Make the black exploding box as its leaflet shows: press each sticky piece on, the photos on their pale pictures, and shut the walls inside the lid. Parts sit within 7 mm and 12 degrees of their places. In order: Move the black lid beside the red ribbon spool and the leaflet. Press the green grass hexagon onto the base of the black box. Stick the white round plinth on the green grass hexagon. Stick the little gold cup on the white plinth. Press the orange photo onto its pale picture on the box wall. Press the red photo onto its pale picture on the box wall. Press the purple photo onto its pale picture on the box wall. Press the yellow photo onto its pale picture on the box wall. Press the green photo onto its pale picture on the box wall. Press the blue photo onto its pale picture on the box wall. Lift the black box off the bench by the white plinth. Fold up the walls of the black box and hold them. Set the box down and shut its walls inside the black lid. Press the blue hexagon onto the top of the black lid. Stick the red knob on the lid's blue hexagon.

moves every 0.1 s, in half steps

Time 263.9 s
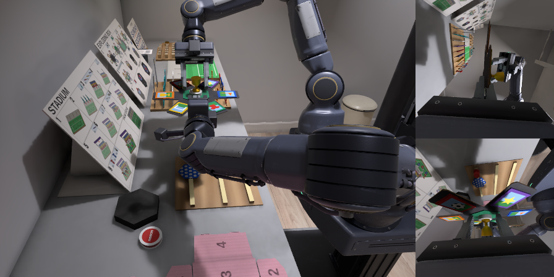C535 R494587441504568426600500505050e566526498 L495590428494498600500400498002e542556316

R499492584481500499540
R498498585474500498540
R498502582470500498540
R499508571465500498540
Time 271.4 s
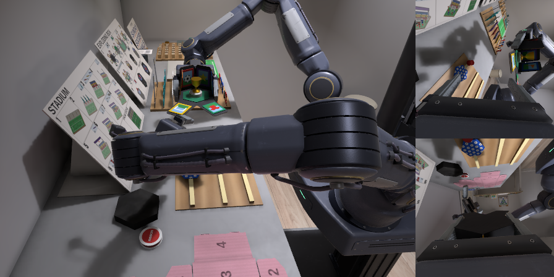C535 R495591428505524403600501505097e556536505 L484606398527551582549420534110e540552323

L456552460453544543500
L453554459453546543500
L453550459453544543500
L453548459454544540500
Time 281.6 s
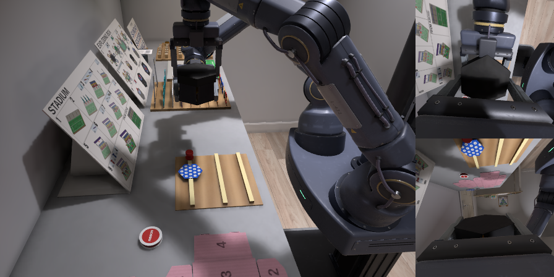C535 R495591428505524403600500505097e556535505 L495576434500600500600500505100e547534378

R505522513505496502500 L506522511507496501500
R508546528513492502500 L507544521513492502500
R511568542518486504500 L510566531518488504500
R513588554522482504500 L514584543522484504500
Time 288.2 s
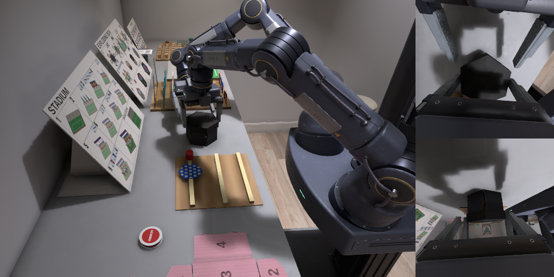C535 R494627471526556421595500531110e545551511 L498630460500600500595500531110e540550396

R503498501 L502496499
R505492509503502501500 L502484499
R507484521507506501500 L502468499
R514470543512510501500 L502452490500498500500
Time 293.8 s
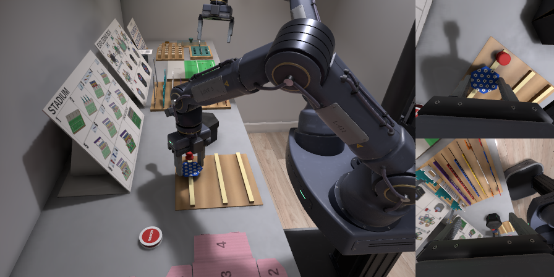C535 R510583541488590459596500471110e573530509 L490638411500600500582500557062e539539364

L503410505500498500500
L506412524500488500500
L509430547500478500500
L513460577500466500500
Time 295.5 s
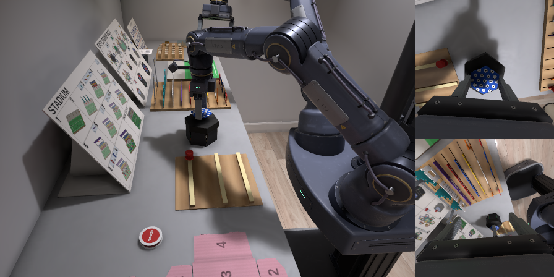C535 R510583541488591459596500471110e573530509 L498620461500600500520500598062e546546400

hold
L501504497
L501512497
L503520496501500502500
L503524496
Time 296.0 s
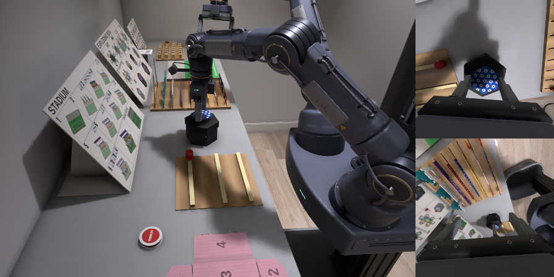C535 R510583541488590459596500471110e573530509 L498623461500600500520500598062e545546400

L503516496
L503508496500500500507
hold
hold
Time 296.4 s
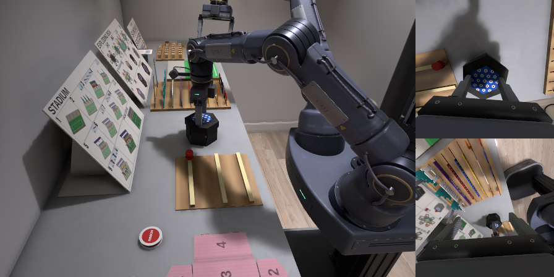C535 R510583541488590459596500471110e573530509 L498625460500600500520500598062e545546400

L502498499
hold
hold
hold
L502492499
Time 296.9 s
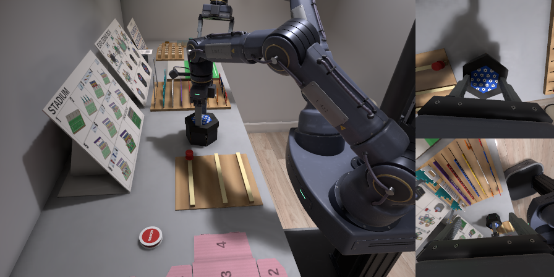C535 R510583541488591459596500471110e573530509 L498625460499600500520500598069e545547400

L502486499500500500497
L504488498
L504494498
L502498499500500500497
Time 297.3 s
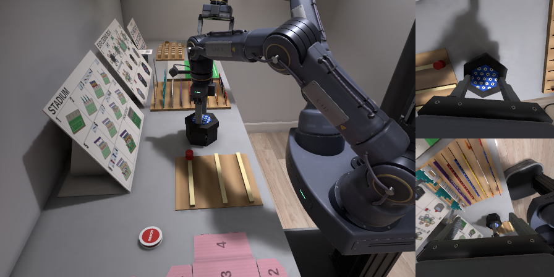C535 R510583541488591459596500471110e573530509 L498624460500600500520500598066e545546400

L501498497500500500497
L501498497500500500497
L501498497501500502497
L502498499501500502497
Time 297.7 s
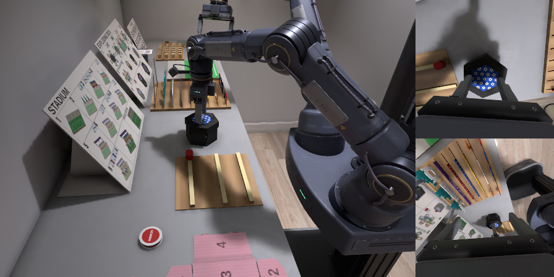C535 R510583541488590459596500471110e573530509 L498624460499600500520500598060e545546400

L504498498500500500497
L504498498500500500497
L502500499502500499497
L501498497500500500497
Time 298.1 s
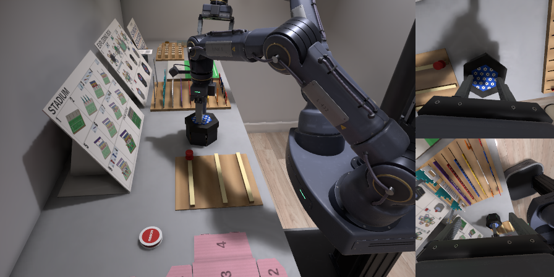C535 R510583541488590459596500471110e573530509 L498624461499600501520500598054e545546400

L501498497500500500497
L504498498500500500496
L504500498
L502504499
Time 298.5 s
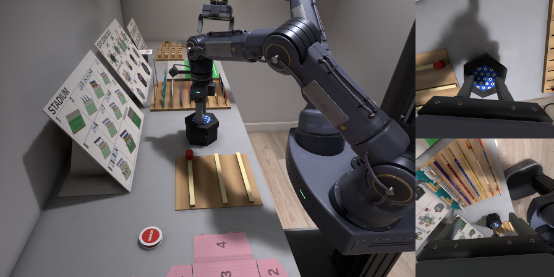C535 R510583541488590459596500471110e573530509 L498624460500600500520500598048e545546400

L502508499
L501510497
L503510496
hold
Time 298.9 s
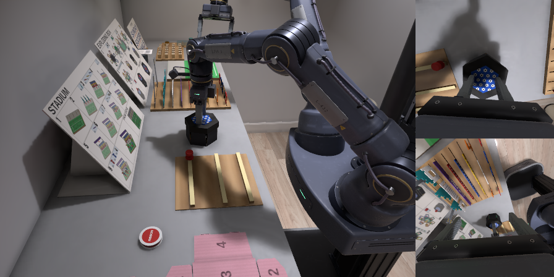C535 R510583541488591459596500471110e573530509 L498625460500600500520500598048e545547400

hold
L504488498
L502474495
L498464483
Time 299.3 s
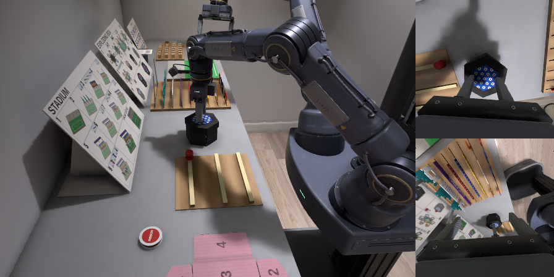C535 R510583541488590459596500471110e573530509 L498622460500600500520500598048e545546400

L494468467500502500500
L485480438500504500500
L480492411500506500497e489472433
L475500393500506500500
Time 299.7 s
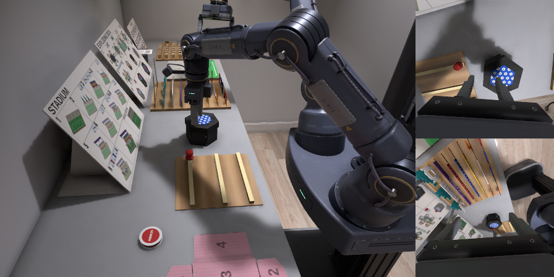C535 R510583540488590459596500471110e573530509 L494619446500600500523500597048e545541391

L473504390500506500500
L476520404500506500500
L484538431
L493546461500502500497
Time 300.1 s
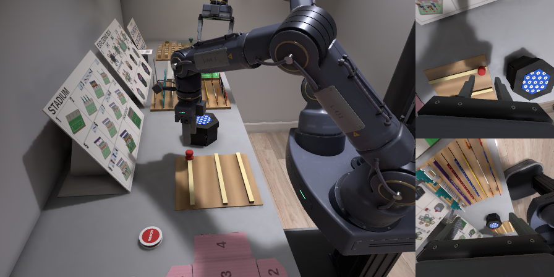C535 R510583540488590459596500471110e573530509 L489625428500600501527499596042e543537378

L498542483
L502526495498500501497
hold
hold
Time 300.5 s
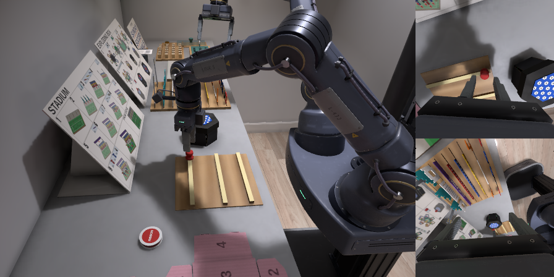C535 R510583541488590459596500471110e573530509 L489630427500600500527500596039e541539378

hold
hold
L500506500
L502516499
L502530499
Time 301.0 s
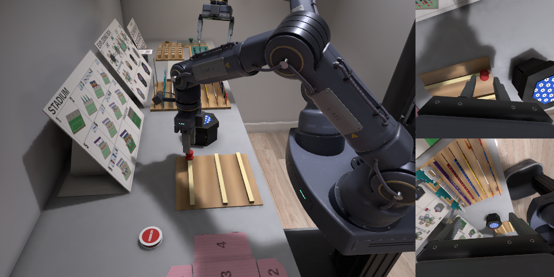C535 R510583541488591459596500471110e573530509 L489632427500600500527500596039e541539378

L502538499502500499500
L501532497
L503518496
L504508498
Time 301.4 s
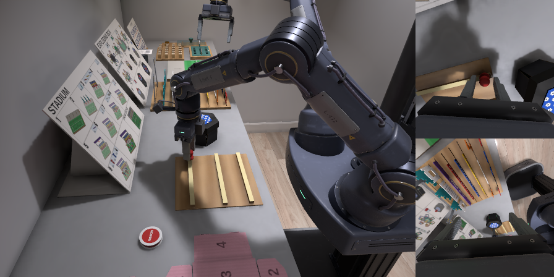C535 R510583540488591459596500471110e573530509 L489638427500600501527499596039e539542379

hold
hold
L502498499500500500493
hold
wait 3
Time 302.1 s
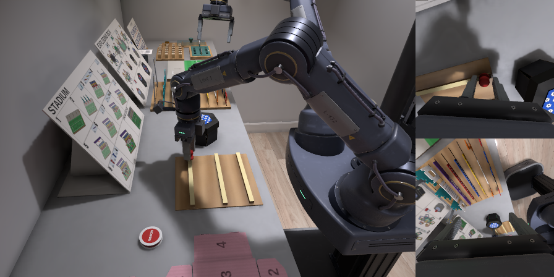C535 R510583541488590459596500471110e573530509 L489638427500600501527499596032e539542379

L501498497501500502493
hold
L502498499500500500493
hold
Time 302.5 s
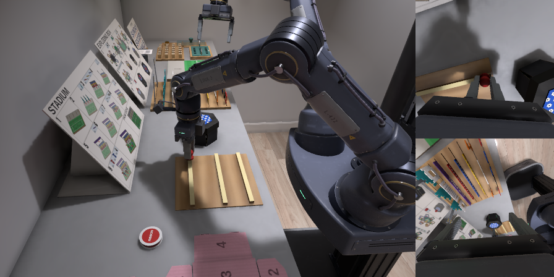C535 R510583540488591459596500471110e573530509 L489638427500600501527499596023e539542379

hold
L504496498
L503484496500500500493
L502464499500500500504
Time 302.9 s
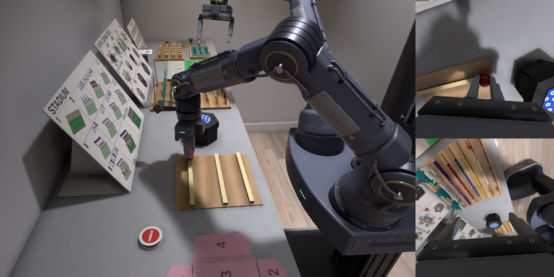C535 R510583541488590459596500471110e573530509 L489637427500600501527499596022e539541379

L503432501
L505410504
L508414523
L514434547
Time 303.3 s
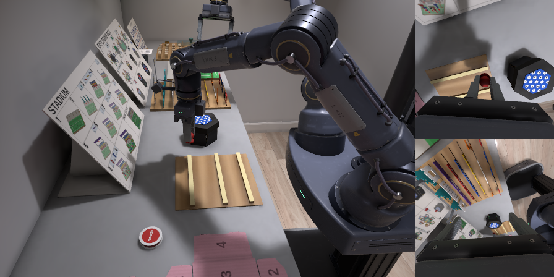C535 R510583540488591459596500471110e573530509 L490621430500600501527499596022e544537378

L524464575
L530484600
L531498606
L528502600
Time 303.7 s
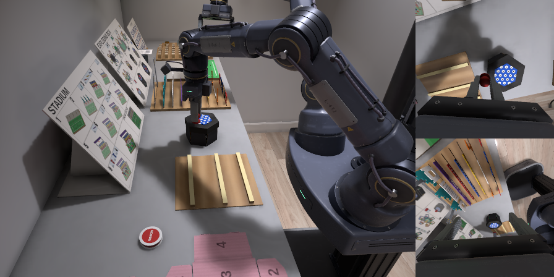C535 R510583541488591459596500471110e573530509 L495616449500600500527500596022e545540391

L522502572
L516500548
L508498523
L504498507
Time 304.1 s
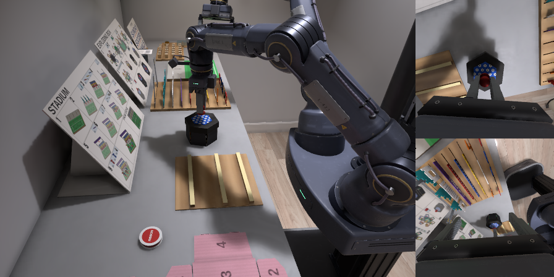C535 R510583541488591459596500471110e573530509 L498617460500600500527500596022e546545399

L502500499
hold
hold
L502504499
L501512497
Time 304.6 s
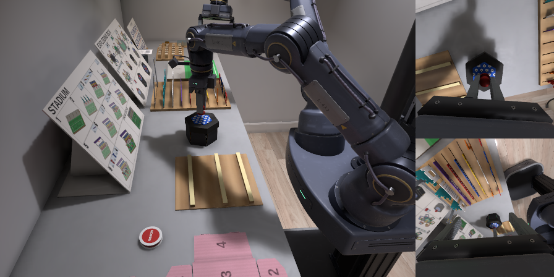C535 R510583541488591459596500471110e573530509 L498617461500600501527499596022e546545399

L501522497
L501526497
L503522496
L501512497
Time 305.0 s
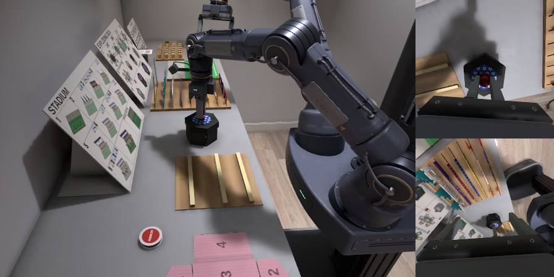C535 R510583541488590459596500471110e573530509 L498622460500600501527499596022e545546399

L502506499
L502508499
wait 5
L502508499498500501515
hold
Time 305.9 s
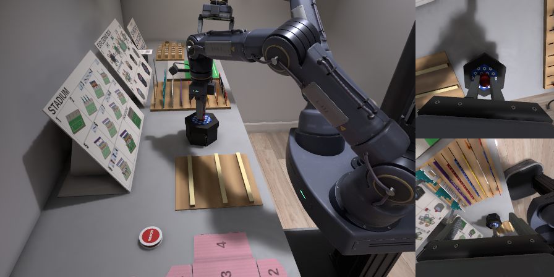C535 R510583540488591459596500471110e572530509 L498623460500600500527500596022e545546400

hold
hold
hold
hold
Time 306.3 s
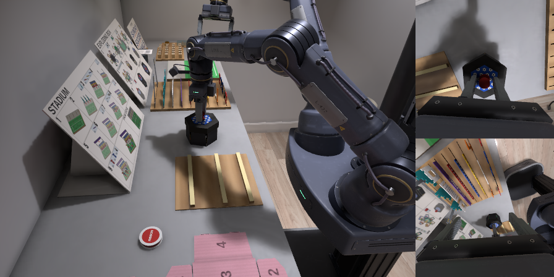C535 R509583541488590459596500471110e573530509 L498624461500600500527500596037e545547400

L503496496
hold
hold
hold
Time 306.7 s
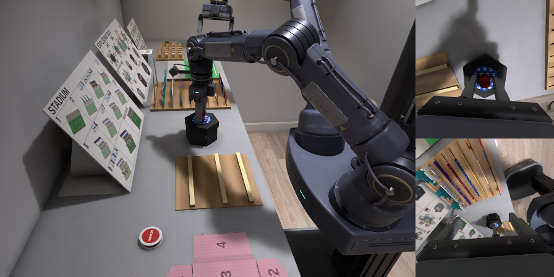C535 R510583541488591459596500471110e573530509 L498624460500600500527500596037e545547400

L502482499
L504462498500500500540
L511434499500500500540
L520414499500500500540
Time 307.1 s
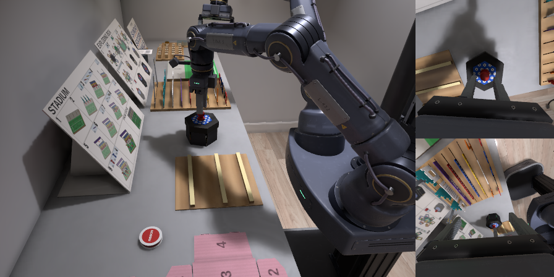C535 R510583541488590459596500471110e573530509 L499614460500600500527500596044e546545399

L537410501501500502540
L556420500500500500540
L573426502500500500540
L573432502500500500532
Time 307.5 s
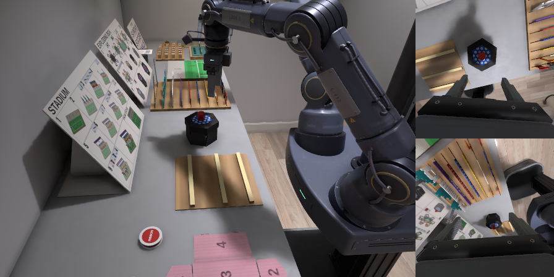C535 R510583541488590459596500471110e573530509 L511598461499600500527500596081e554536396

L562446501
L540466499
L522482499
hold
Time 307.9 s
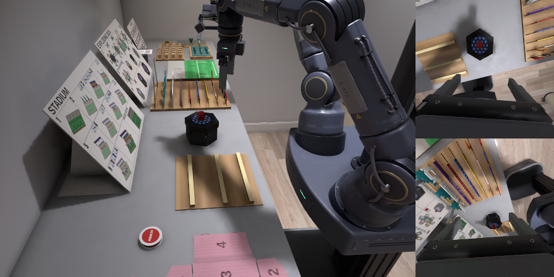C535 R510583541488590459596500471110e573530509 L518591461499600500527500596109e559531394

L504498498
hold
hold
hold
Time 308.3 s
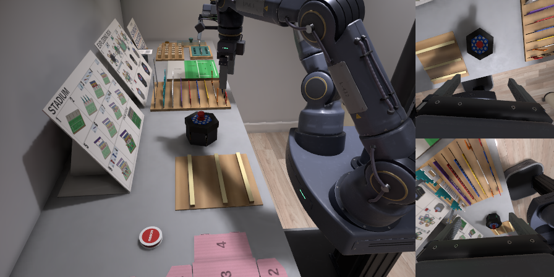C535 R510583541488590459596500471110e573530509 L518591461499600500527500596109e559531394

hold
hold
hold
hold
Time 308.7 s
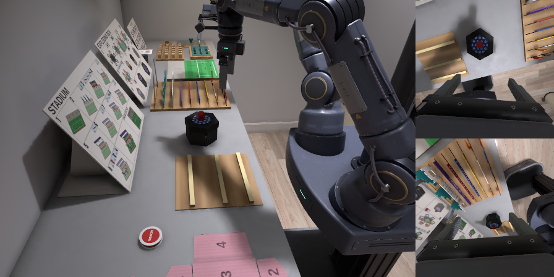C535 R510583541488590459596500471110e573530509 L518591461499600500527500596109e559531394

done
